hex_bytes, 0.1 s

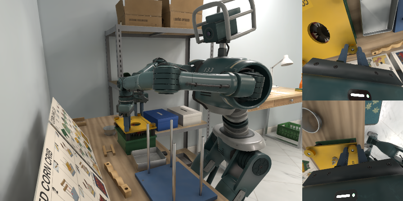R -79 323 1094, -1 100 0, 85 1 53, 27. L -117 322 861, 0 100 0, -11 0 -99, 27. Base. Camera 455, 0 22 98, 100 2 0

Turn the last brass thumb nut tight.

8008008007FE800AAEDF4800800800802801A9BDF4800800800
